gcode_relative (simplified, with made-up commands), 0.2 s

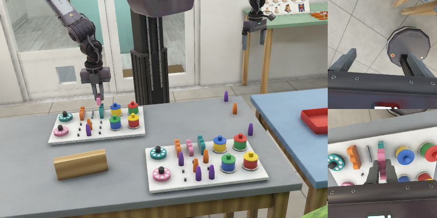R 169 -419 100, 0 1 -100, 54 84 0, 13. L 281 349 173, 1 0 -100, 0 -100 0, 110. Base. Camera 1337 -871 686, -74 48 -47, 57 82 -5

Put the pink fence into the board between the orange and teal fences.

T1 G91 G1 X-16.1 Y-26.5 Z-22.4 A-0.4 B0.1 C2.8 S0.3
